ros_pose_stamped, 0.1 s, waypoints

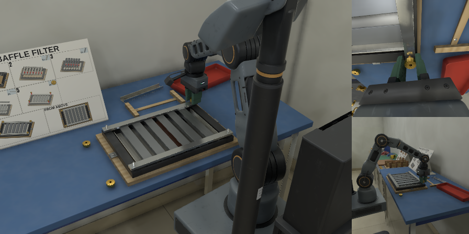R 494 -117 49, 0 0 -100, 100 1 0, 25. Base. Camera -434 637 766, 67 -49 -56, -58 -81 1
pose: {position: {x: 0.4939, y: -0.1174, z: 0.0486}, orientation: {x: -0.705, y: -0.709, z: 0.001, w: 0.002}}
gripper: {position: 0.0246}
base: {forward: 0.0000, left: 0.0000, turn_left: 0.000}

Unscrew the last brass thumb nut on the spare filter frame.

pose: {position: {x: 0.4939, y: -0.1176, z: 0.0482}, orientation: {x: -0.705, y: -0.709, z: 0.001, w: 0.001}}
gripper: {position: 0.0326}
